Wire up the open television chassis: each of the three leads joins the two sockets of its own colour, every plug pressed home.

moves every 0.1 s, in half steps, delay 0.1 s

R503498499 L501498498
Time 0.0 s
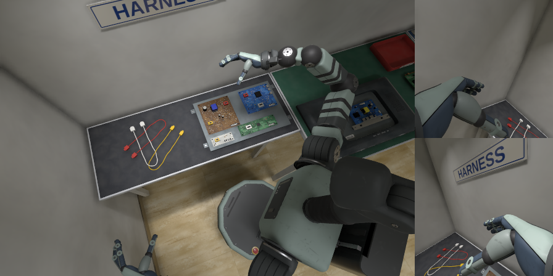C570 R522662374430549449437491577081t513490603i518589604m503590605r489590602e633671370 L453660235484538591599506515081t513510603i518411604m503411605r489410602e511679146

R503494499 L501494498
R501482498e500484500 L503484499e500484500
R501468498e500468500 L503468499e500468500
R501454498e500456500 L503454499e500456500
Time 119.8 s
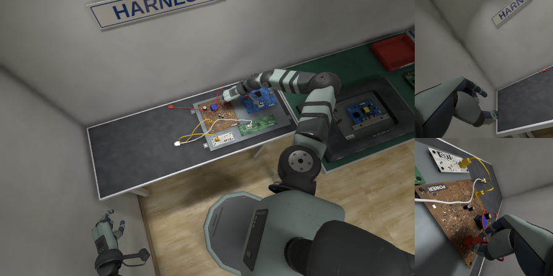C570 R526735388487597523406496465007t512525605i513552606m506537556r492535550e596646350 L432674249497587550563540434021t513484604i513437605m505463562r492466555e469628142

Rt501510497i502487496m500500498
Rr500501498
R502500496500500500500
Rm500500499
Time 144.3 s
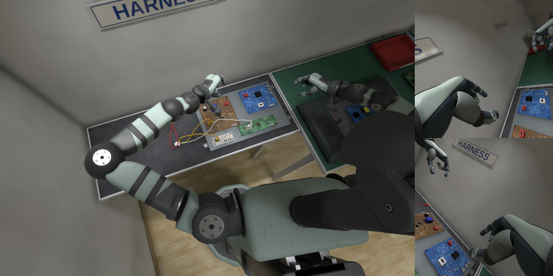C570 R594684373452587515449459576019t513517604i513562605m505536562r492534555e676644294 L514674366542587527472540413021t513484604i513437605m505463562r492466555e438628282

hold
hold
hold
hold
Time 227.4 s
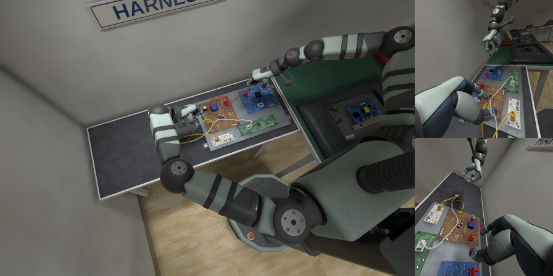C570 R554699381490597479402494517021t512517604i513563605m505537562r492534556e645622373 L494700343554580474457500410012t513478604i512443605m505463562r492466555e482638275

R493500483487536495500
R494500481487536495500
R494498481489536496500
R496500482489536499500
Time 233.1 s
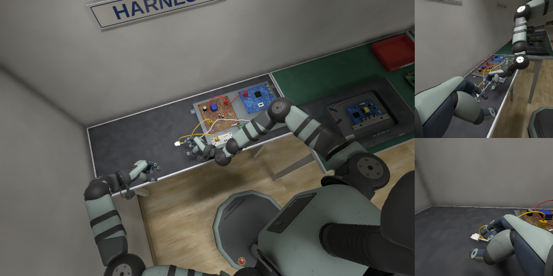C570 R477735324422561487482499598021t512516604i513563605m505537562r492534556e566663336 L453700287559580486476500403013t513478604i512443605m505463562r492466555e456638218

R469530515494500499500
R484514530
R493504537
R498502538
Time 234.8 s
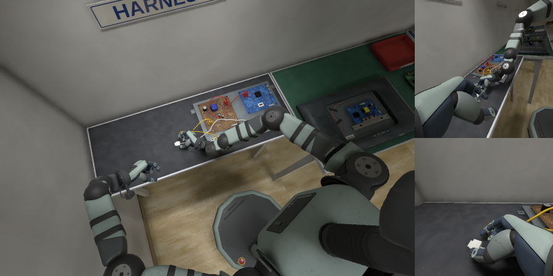C570 R469743335423562485484503599020t512517604i513561605m506537562r492534555e563668332 L453700287559580486476500403013t513478604i512443605m505463562r492466555e456638218

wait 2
R504502497
R504508497
R504510497499500502500
R503510499
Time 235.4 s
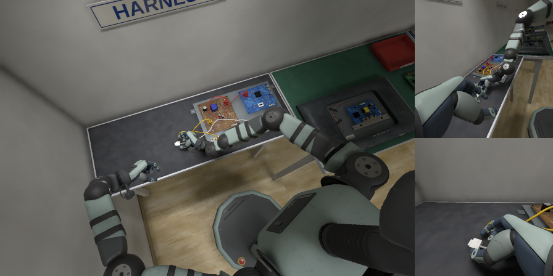C570 R469744335423562485484503599020t512516604i513561605m505537562r492534556e563669332 L453700287559580486476500403013t513478604i512443605m505463562r492466555e456638218

R503510499
R503498499
hold
hold
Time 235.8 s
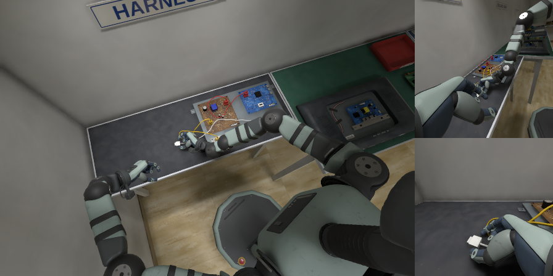C570 R469746335423562485484504599020t512516604i513562605m505537562r492534556e563670331 L453700287559580486476500403013t513478604i512443605m505463562r492466555e456638218

hold
hold
hold
R502498496
R502500496500498500500t500501500
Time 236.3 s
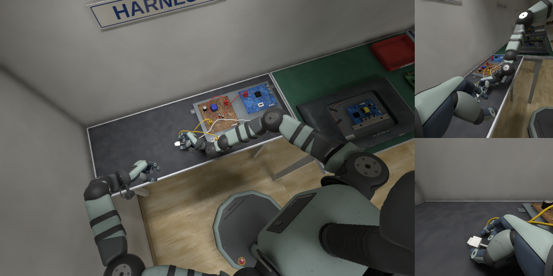C570 R469745335423562485484504599020t512516604i513562605m505537562r492534556e563670331 L453700287559580486476500403013t513478604i512443605m505463562r492466555e456638218

Rt500504500i499497500
hold
Rt500504500i500496500
Rt500503500i500496500
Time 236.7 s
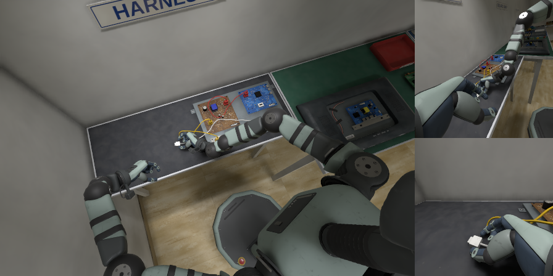C570 R469746334423562484483504598017t512519604i512560605m505537562r492534556e563670331 L453700287559580486476500403013t513478604i512443605m505463562r492466555e456638218

Rt500503500i500496500
Rt500503500i500496500
Rt500503500i500496500
Rt500503500i500496500
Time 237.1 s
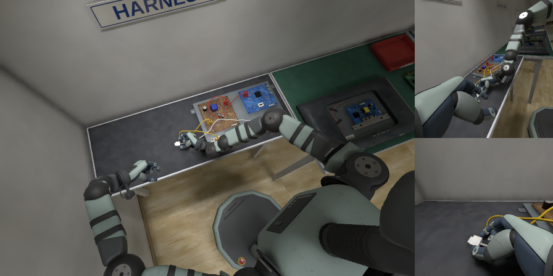C570 R469746334423562484483504598012t513522604i513556605m505536562r492534556e563670331 L453700287559580486476500403013t513478604i512443605m505463562r492466555e456638218

Rt500501500i500499500
Rt500506499i501493499m500500499r500500499
Rt501511497i502489497m500500497r500500497
Rt501513497i502487496
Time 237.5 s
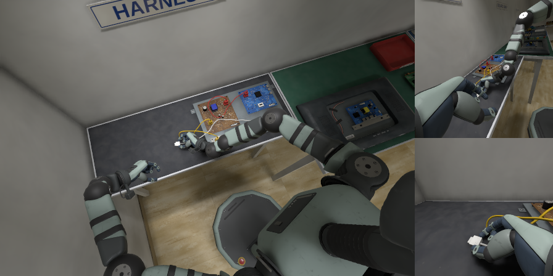C570 R469746334423562484483504598010t513523604i513555606m505536562r492534556e563670331 L453700287559580486476500403013t513478604i512443605m505463562r492466555e456638218

Ri502487496m500500497
Rm500500497r500500498
Rr500500498
Rt501513496m500500497r500500498
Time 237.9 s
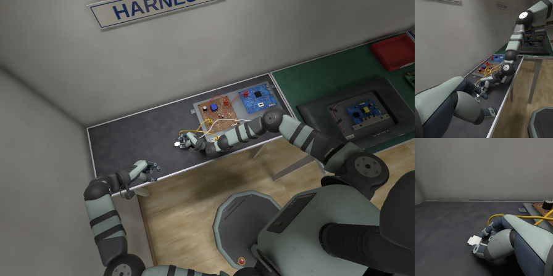C570 R469746334423562484483504598009t513524604i513553605m505537557r492534552e563670331 L453700287559580486476500403013t513478604i512443605m505463562r492466555e456638218

R503500499r500500498
Rt501508498i501493498m501500500r500500499
Rt500499499i500501499m500500504r500500503
Rt499493500i499508500r500500505
Rt499492500i499508500
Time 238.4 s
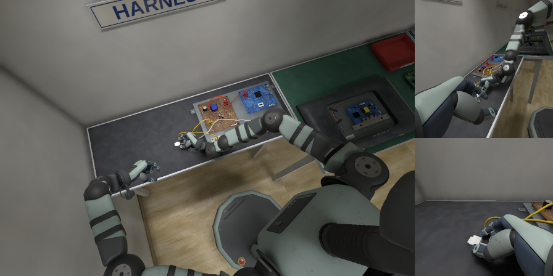C570 R469746334423562484483504598009t513524604i513555605m506536557r492534551e563670331 L453700287559580486476500403013t513478604i512443605m505463562r492466555e456638218

R503498499t499492500i499508500m500500502
Rt500497500i500503500m500500502
hold
Rm500500502
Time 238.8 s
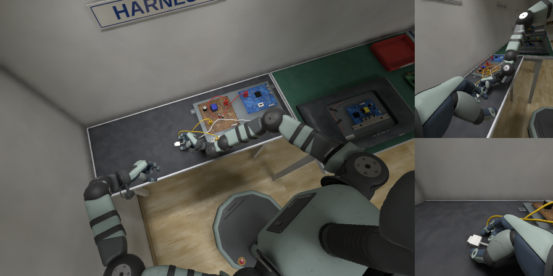C570 R469746334423562484483504598021t512516604i513563605m505536561r492534555e563670331 L453700287559580486476500403013t513478604i512443605m505463562r492466555e456638218

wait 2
R500494500504496493500
R499490502507492488500
R500490500503494490500
hold
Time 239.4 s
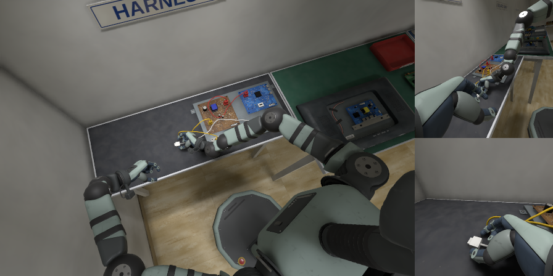C570 R469745334425564484481502598021t512516604i513563605m505536562r492534555e562668331 L453700287559580486476500403013t513478604i512443605m505463562r492466555e456638218

R503498499
hold
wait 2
R503502499
R503504499
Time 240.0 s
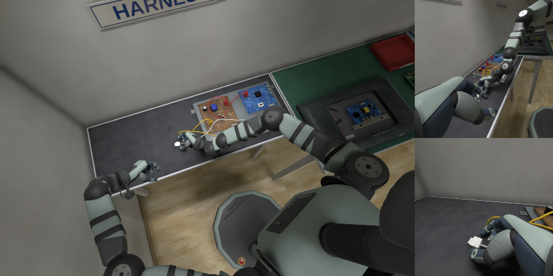C570 R469745334428567483479503598021t512516604i513563605m505536563r492534555e562668331 L453700287559580486476500403013t513478604i512443605m505463562r492466555e456638218

R503506499
R502506501
R503506499
R503504499
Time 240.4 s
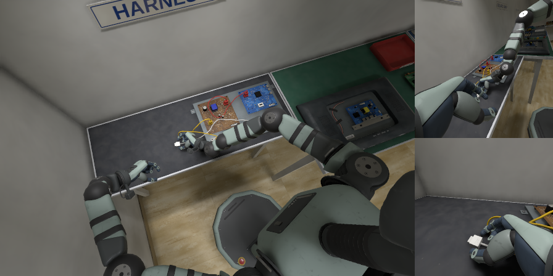C570 R469746334428567483479503598021t512516604i513563605m505536563r492534555e562669331 L453700287559580486476500403013t513478604i512443605m505463562r492466555e456638218

R503498499
hold
Ri499499500r500499500
hold
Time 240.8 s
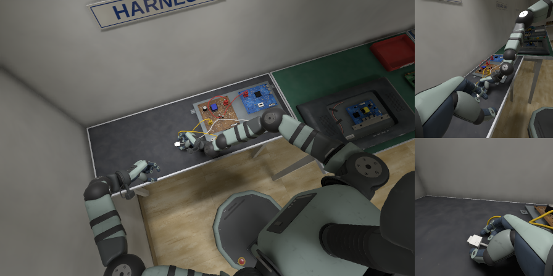C570 R469746334428567483479502598021t512516604i513563605m505536563r492534555e562669331 L453700287559580486476500403013t513478604i512443605m505463562r492466555e456638218

hold
hold
R504500497501500498500
R505500496499498497500t500501500i500498500
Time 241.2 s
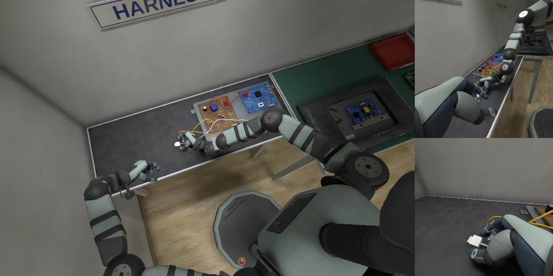C570 R468746334427567483479502598021t512516604i512562605m505536563r492533555e562669331 L453700287559580486476500403013t513478604i512443605m505463562r492466555e456638218

Rt500504500i500495500
Rr500501500
Rt500504501i500494500
Rt500503500i500493499
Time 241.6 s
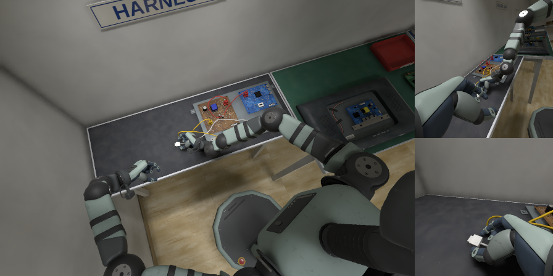C570 R469746334428568482479503598017t512519604i513561606m505536563r492533555e562668331 L453700287559580486476500403013t513478604i512443605m505463562r492466555e456638218

Rt500504500
Rt500505500i500493500
R503500499
Rt500501500i500499500
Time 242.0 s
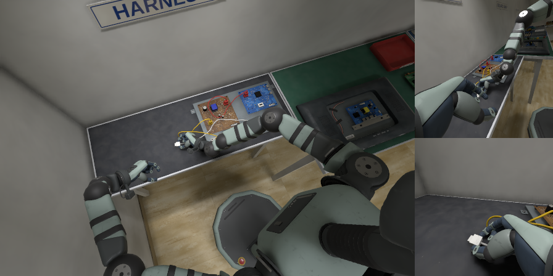C570 R469746334428568482479503598011t513523605i513555606m505536563r492534555e562668331 L453700287559580486476500403013t513478604i512443605m505463562r492466555e456638218

Rt501507498i501492498m500500499r500500499
Rt501513497i502487496m500500497r500500497
Rt501515496i502485495
Rm500500497
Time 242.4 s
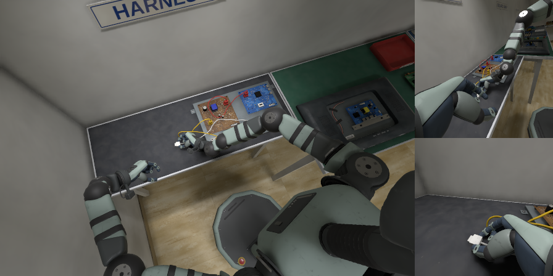C570 R469746334428568482479503598009t513524605i513554606m505537562r492534554e562668331 L453700287559580486476500403013t513478604i512443605m505463562r492466555e456638218

Rm500500497r500500498
Rr500500498
Rm500500497r500500498
hold
R503498499t501515495i502484495m500500497r500500498
R505482498t501516495i502483495
R507462499m500500498r500501498
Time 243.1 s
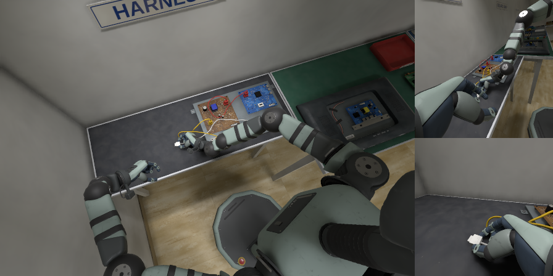C570 R469746334428568482479503598008t513525605i513554606m505537556r492534551e562668331 L453700287559580486476500403013t513478604i512443605m505463562r492466555e456638218

R508444502t501512497i502487496m500501498r500501498
R511436501t501508498i502491497
R513426500r500501499
R517416502501498498500m500500501
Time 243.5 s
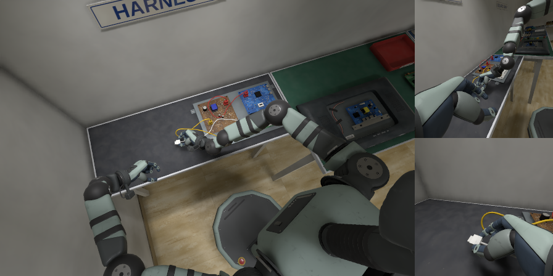C570 R470737334429568482479503598009t512524605i513554606m505537553r492535548e564662335 L453700287559580486476500403013t513478604i512443605m505463562r492466555e456638218

R520412504500496496500i501491498
R523410508500496496500t501510498i501490498r500500501
R528410511500494496500t501509498i501491498
R534412512502490492500e541448525
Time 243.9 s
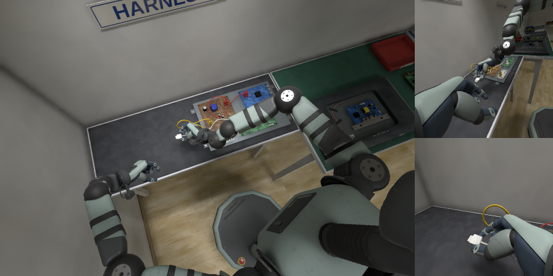C570 R474719335430569481477503597009t512524605i513554606m505537554r492536548e570650342 L453700287559580486476500403013t513478604i512443605m505463562r492466555e456638218

R540416515504482489500
R544420519505478487500t501511497i501489496
R548424524507474483500t501510498i501490497
R552430526508470481500t501509498
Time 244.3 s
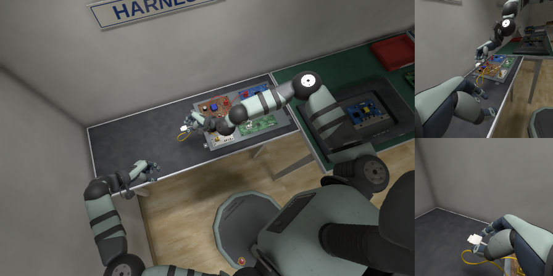C570 R482702338438575476466503594009t512524605i513554606m506537554r492536548e581638346 L453700287559580486476500403013t513478604i512443605m505463562r492466555e456638218

R555436528511468481500
R555444528512468482500i501491498
R551454528512470482500
R546462528515470481500
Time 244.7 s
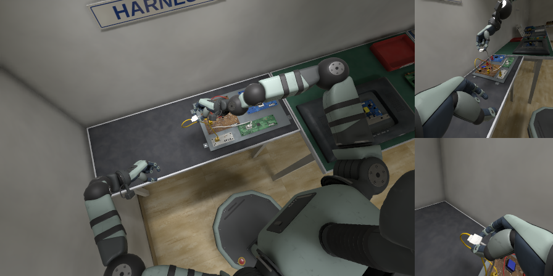C570 R492690343453583470449502586009t512524605i513554606m506537554r492536548e593626348 L453700287559580486476500403013t513478604i512443605m505463562r492466555e456638218

R545468527517470482500
R546474525516470484500
R546478525516470484500e528488499
R547480526518470485500
